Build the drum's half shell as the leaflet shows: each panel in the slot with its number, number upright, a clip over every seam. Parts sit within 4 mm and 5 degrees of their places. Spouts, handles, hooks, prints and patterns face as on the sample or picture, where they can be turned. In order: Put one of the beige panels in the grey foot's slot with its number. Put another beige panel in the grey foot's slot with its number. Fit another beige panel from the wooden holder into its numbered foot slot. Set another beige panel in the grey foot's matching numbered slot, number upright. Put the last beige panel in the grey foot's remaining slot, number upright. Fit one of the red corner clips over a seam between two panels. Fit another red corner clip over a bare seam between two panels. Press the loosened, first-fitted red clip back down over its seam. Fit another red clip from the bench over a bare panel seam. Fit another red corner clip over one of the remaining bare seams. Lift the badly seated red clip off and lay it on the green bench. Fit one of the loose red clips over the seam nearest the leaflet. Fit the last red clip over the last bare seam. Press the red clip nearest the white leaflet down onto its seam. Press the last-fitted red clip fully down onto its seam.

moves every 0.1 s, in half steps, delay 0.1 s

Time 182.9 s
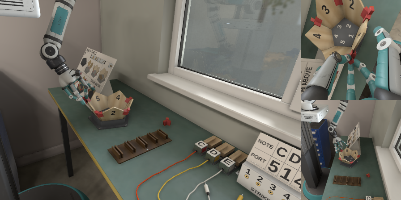C524 R422595461554584502416554497006t500489646i589471645m507509645r494509646l411471645e403450501

R510516502t499528479m491481486r510475482
R512516502t500527480m486481484r515479482
hold
hold
hold
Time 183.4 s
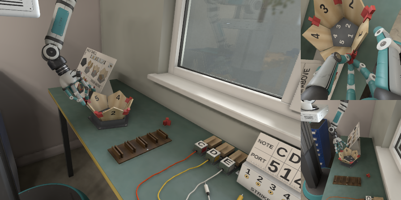C524 R422596461553585501415553497005t500488646i589471645m505509644r494509646l411471645e404451501

hold
R503502497504498500500
R500496496
R501496492504498500500
R501498492506496500500t500525482i500500501m490483487r513479484l501500500
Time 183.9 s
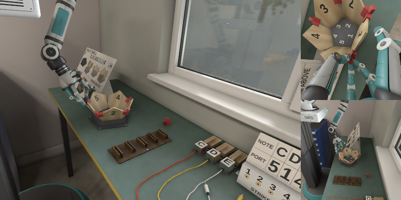C524 R422596461553585503415553497005t500489646i589471645m505509644r495510646l411471645e404451501

R501500492507496498500t500520487i499500501m493487491r510483488
R502500494
R501500496503498499500t500522485i499500500m492484489r512480485
Rt500525483m491482487r513478483
Rt500527480i501500500m489481485r514476481
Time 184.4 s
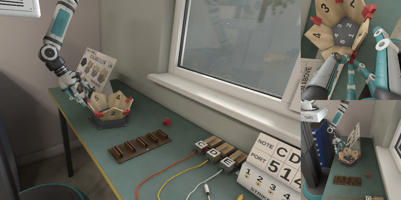C524 R422596460553584507415553497005t500489646i588471645m504509645r494510646l412471645e407453500

R501500496
Rm489481484r514476480
R497498501493502495500
R493496506486504491500
R493496508486504492500
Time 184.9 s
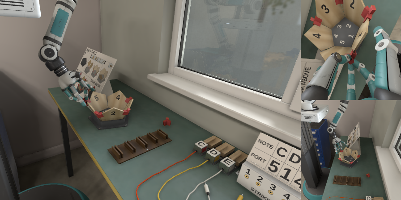C524 R422595460555583504417555496005t500489646i589471645m504509645r495510646l412471645e404453501

R494496504489504496500t500525482m491482486r513478482
R497498501t500519487i499500500m495486490r509482487
R499500497
Rm495485491
hold
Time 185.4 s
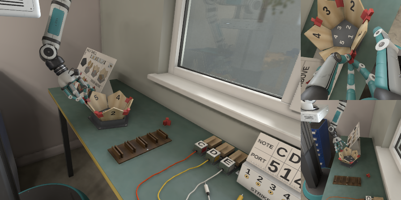C524 R421595461557582497418557494006t500488646i588471646m504509644r494509646l412471645e395451504

hold
hold
R501500498495502496500t500522486i501500500r511483487
R503500499492504493500
R503500497497502497500t499523485m494485490r512482486
R505498493501498503500t499524484
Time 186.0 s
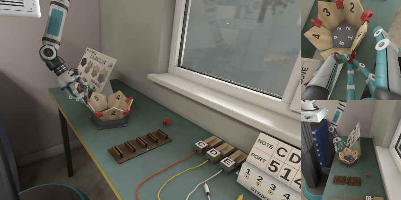C524 R421595461559580494420559494006t500487647i589471645m505509644r493508646l412471645e392452504

R505498491503498503500t499524483m493484489r513482485
R505498493504498501500t499525483r513481485
R504502495504498500500t499527480m492482487r514479483l499500500
R504506495t499529478m491481485r515478481
Rt499529478m491481486
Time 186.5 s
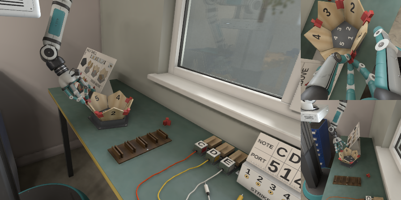C524 R422595461558581497419558494005t500487647i589471645m504508644r493508646l411471645e397452503

Rt499529478
Rt499528478
R504504500
hold
R499500502
R496496505
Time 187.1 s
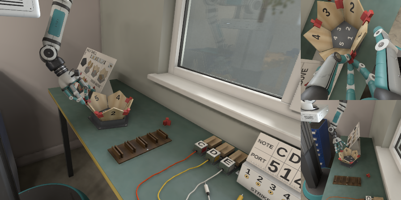C524 R422596460558581497419558494005t500488646i589471645m504508644r493508646l411471645e397452503

R498494506t499528479m492481486r516478481
R499494504
R501498503
R503500499
R505500498t499528479
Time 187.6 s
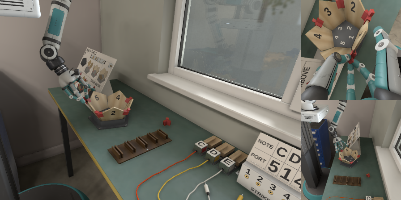C524 R422595462558581497419558494005t500488646i589471645m505508644r494508646l411471645e395451504

R506498496t499528479
R505500493t499528479
R503502493t499528479
Rt499528479
Rt499528479
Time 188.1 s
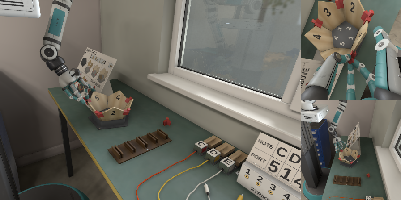C524 R422595461558581497419558494005t500488646i589471645m505508644r494508646l411471645e397452503

R501500496t499528479
Rt499528479
Rt499513490m500497497r505493494l504501501
Rt500490498m504506500r496506500l508502503
Rm504506500l509503503
Rt500490498m504506500r496506500l509503503
Rt500488501m505506500r496506500l507502502
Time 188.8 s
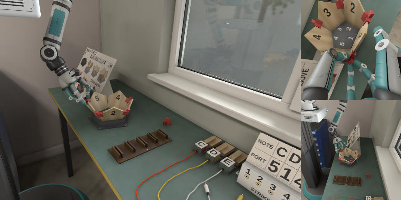C524 R423595461558581497419558494018t500480644i589471645m508513644r491513646l419474648e397452503

Rt500494502m505506500r496506500l506502501
Rm506507502r495507501l505501500
Rt500501502l504501500
Rt500502501m503502503r498503501l505501500
Rl505502500
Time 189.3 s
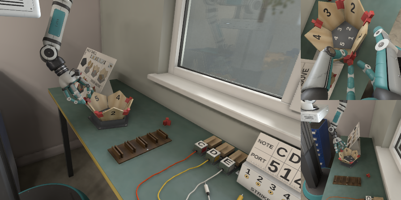C524 R423595461558581497419558494037t500473647i589471645m515522646r484521647l428476649e397452503

Rl505502500
Rl505502499
Rl505502499
Ri500500499
Rl505502499
Rl505502499
Rl505502499
Rl504501499
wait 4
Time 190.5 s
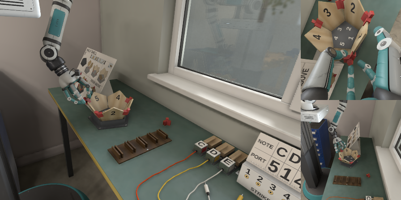C524 R423595461558581497419558494037t500474647i589471645m516522647r484522647l443482647e397452503

hold
R494488498506508507500
R490478498514516514500
R493480497516520519500
R496486499517522522500
R498490499516522519500
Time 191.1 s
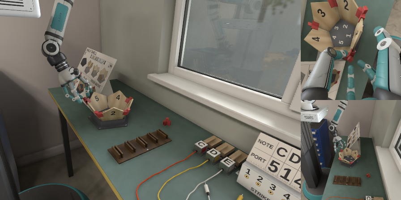C524 R421592461549587499413549509037t500474647i589471645m516522647r484522647l443482647e403445501

R499492497513520516500
R499496497509512510500
hold
hold
R499498497
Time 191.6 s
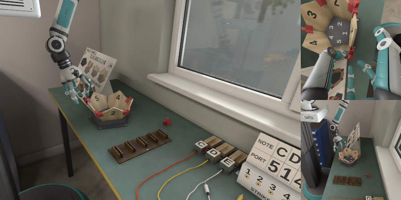C524 R420591461540592501411539524037t500474647i589471645m516522647r484522647l443482647e412440496

hold
R501502496501498498500
R506510496503494497500
R508514497506492496500
R510514495506494496500
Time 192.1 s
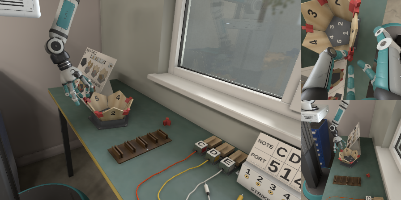C524 R421593461541591503411540521037t500474647i589471645m516522647r484522647l443482647e413442496

R508510497503496497500
R503504497503498499500
Rl501500500
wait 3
Rt500510500m496494501r504494501
Rt500515498m494492498r506492498l499500499
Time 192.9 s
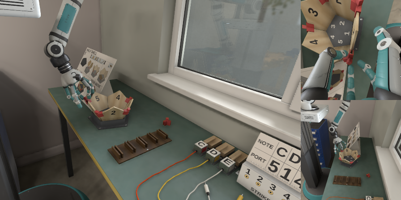C524 R422595461543590507411541520037t500474647i589471645m516522647r484522647l444482647e417446495

Rt500520493m491488493r509487493
Rt500522489m491488492r509487492l498499500
Rt500521487m491488491r509488491l497499501
Rt500521487m492489491r507487491l495498502
Rt500521487l494497502
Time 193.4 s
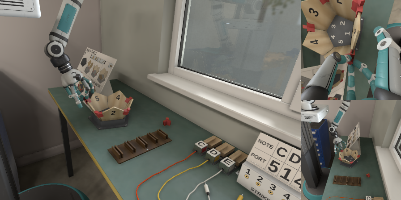C524 R423594461543590507411541520011t500490644i589471645m508511643r491515645l446483646e417446495

Rm492489491l493496501
Rl491496501
Rt500520486l490495500
hold
hold
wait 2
